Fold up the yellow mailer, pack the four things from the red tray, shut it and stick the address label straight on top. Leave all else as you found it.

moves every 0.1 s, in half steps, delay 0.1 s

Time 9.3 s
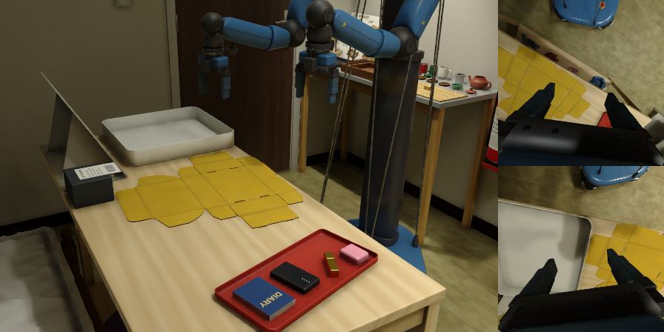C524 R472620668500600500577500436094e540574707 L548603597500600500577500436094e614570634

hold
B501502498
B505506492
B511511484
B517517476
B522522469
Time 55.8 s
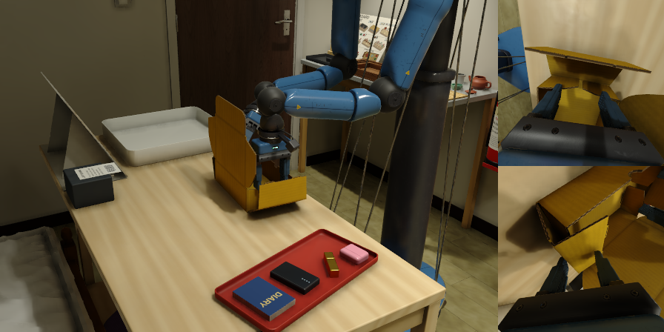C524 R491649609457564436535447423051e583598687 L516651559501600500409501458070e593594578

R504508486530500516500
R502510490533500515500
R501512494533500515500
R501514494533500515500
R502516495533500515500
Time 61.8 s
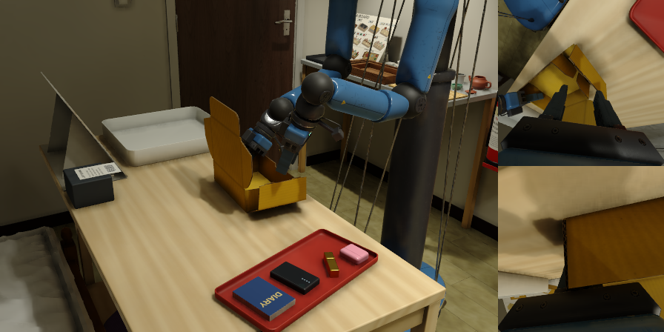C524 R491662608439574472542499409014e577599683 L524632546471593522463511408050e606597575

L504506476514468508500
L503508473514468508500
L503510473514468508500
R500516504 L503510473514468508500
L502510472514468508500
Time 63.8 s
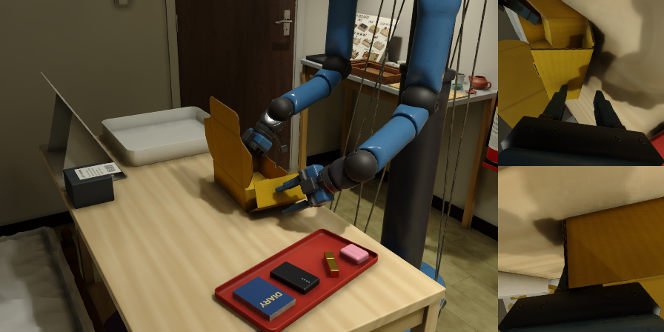C524 R491662608439574472542499409014e577599683 L521654541424555534528575440050e616598578

L476492548495494502500
L479482541477492496500
L484482536469492495500
L486488531465494495500
L485496528466494493500
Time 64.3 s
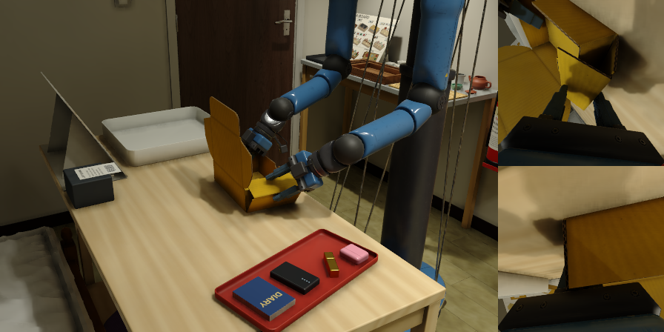C524 R491662608439574472542499409014e577599683 L516651553422559521532566432050e623599586

L485500528466494493500
L487502525467496491500
L489506519468498488500
L492508512469500486500
L495512506469500486500
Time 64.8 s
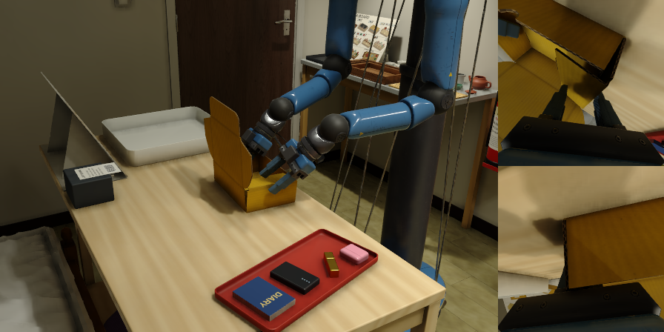C524 R491662608439574472542499409014e577599683 L513651559427569497539538416050e630598588

L496514505467500485500
L496514505468500483500
L496514505470500484500
L497516503471500487460
L501514494482500492460
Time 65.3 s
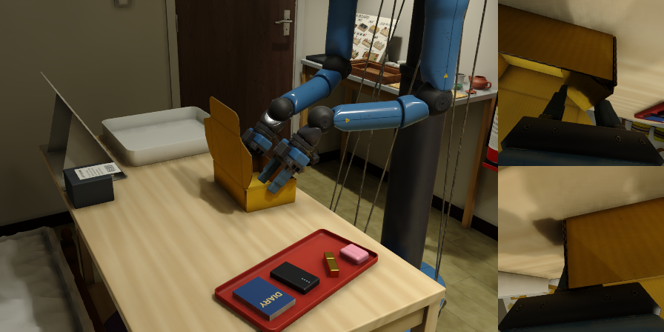C524 R491662608439574472542499409014e577599683 L512654561437574476542506410050e628598586

L506510483494500495460
L508508477
L510510478
L507508484498500499461
L502506490
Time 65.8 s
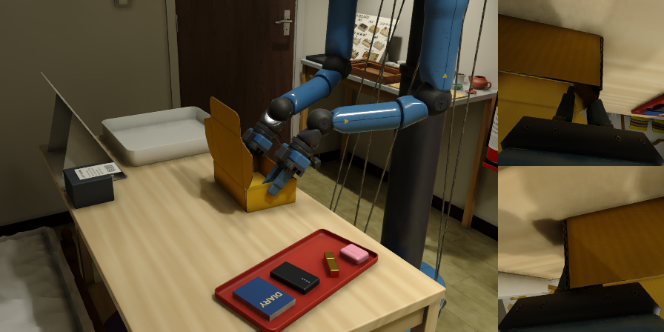C524 R491662608440574471542499409014e577599683 L514656558439574472542501409022e627598586

L501516494
L500528496
L500542496
L500554496
L500566496
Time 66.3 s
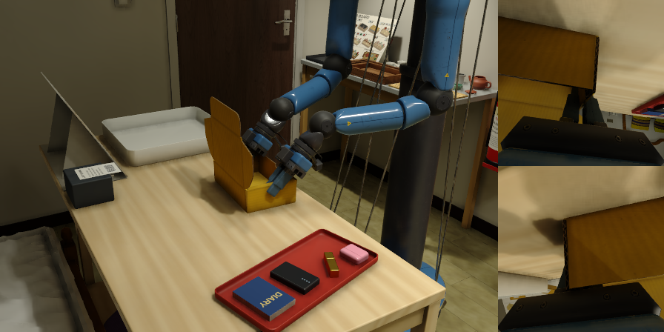C524 R491662608439574471542499409014e576598682 L514656557437573473541501409013e627598586

R498514504 L500576496
L502570496
hold
R493506497501500498500 L493506497501500498500
hold
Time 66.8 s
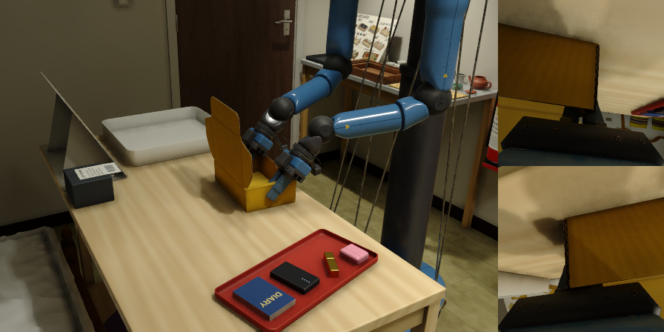C524 R491662608439574472542499409014e577599683 L514659557437572471542500409013e626598586

hold
hold
hold
R504514502499500502500
R505520502
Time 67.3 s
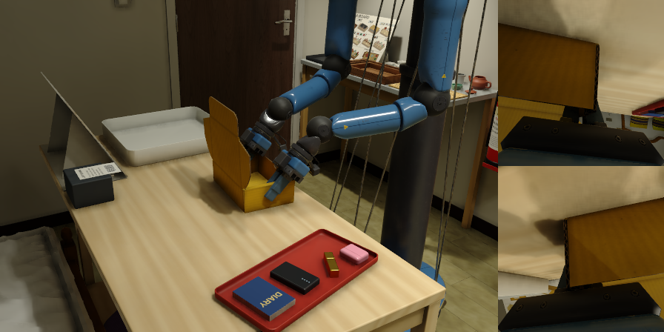C524 R490662608440575472542499409014e576599683 L513659557437572471542500409013e626599586

R505522504498498504500
R505522504
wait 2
L502514501501500498508
L504522502
L506532501502500496500
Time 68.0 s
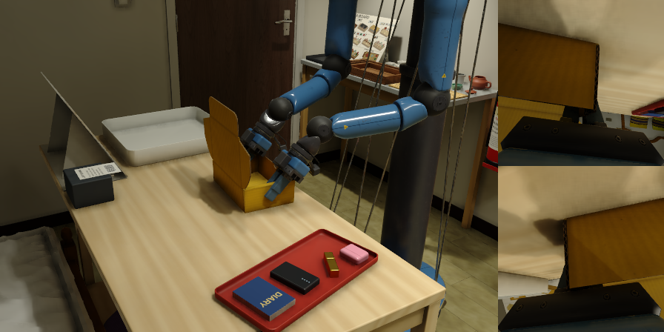C524 R490662608440575472542499409014e576599682 L513659557437572471542500409013e626598586

L508540501
L510548502502500495500
R505522504501500503500 L508544501504500495508
L508540501
hold
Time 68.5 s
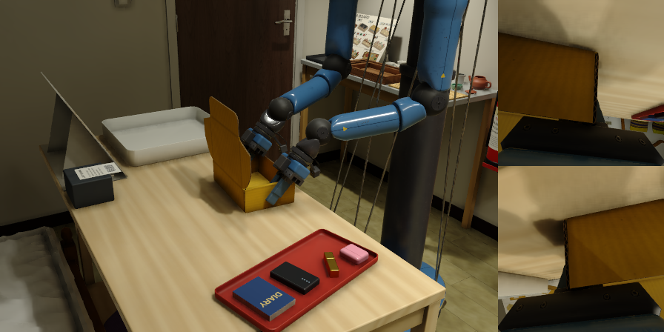C524 R490662608440575472542500409014e576598682 L514662557440575472542500409015e625598585

hold
L505532498
hold
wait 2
R503522503499500502512 L505532498498500505512
hold
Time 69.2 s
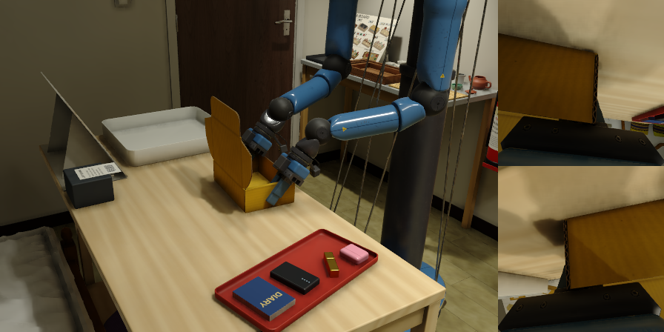C524 R491662608440575472542500409014e576599682 L514663557441576473542500409014e624599585

hold
hold
hold
hold
R500498504 L503506497496498505500
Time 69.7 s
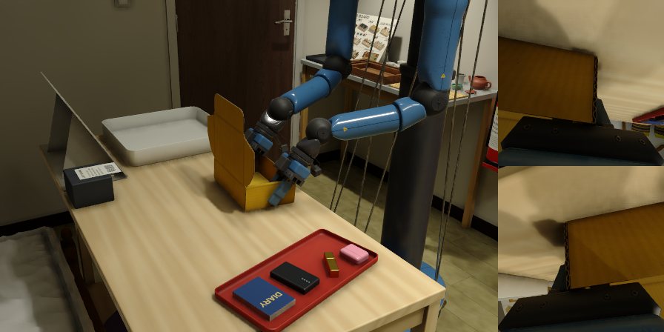C524 R491663608441576471543499410026e576599683 L514663558441577474541501409026e624599585

R507458508 L511464500
R510420507500502504500 L510420502
R516402507 L516396507498500505500
R525414518501500498500 L528408511502500496500
R532440536503500493500 L542434510507500484500
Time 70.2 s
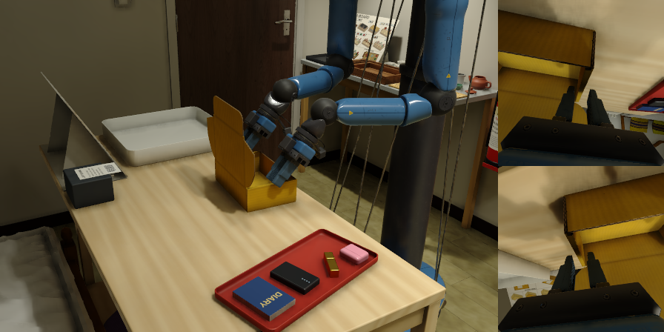C524 R494646610440575472542500409026e580599687 L518646559441577473542500409026e631598586

R526468536504500491500 L539466507509500480500
L517488501
R501502503
hold
hold
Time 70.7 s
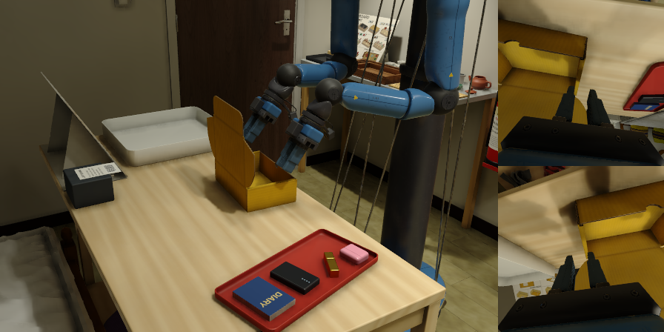C524 R499640615444579474542500409026e584598691 L524640560449583477542500409026e633598587

R502500501
hold
R502502501 L504502502
R502502501
hold
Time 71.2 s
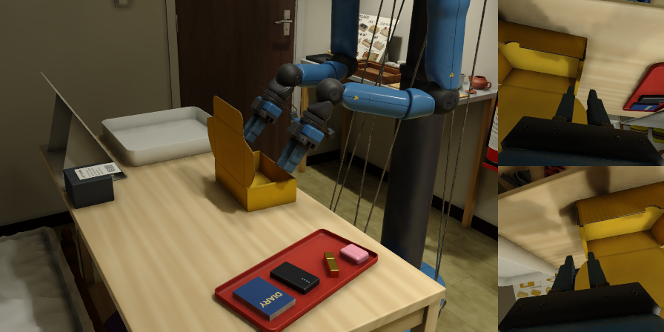C524 R499640616444578474542500409026e584598691 L525640560449583477542500409026e633598587

hold
hold
B498503495
B495508485
B491515475
B487521465
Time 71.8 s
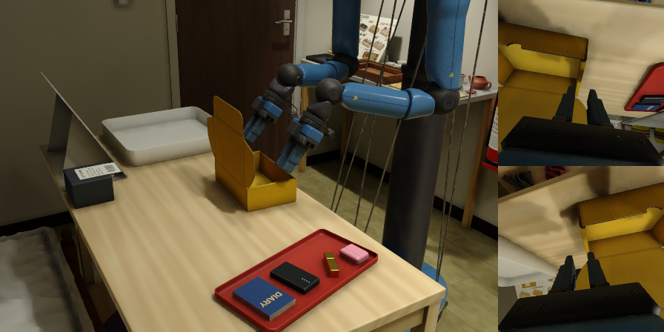C524 R500640617444579475540500408026e587598691 L524640561449583478540500408026e633598586

B484526456
B482530448
B480534441
B478538434
B477541430
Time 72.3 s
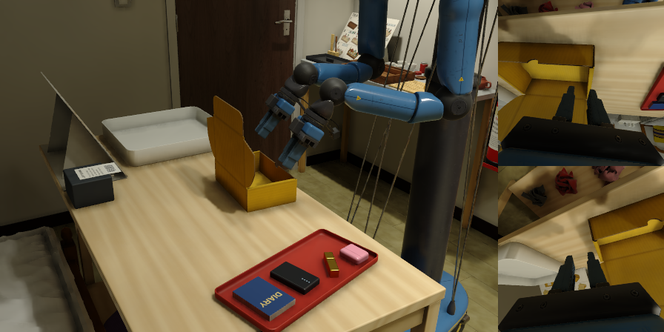C524 R511640628440578485523500403026e609598685 L525640568446583487523500403026e637598573

B476542428
B476543426
B476543426
B476542428
B477539432
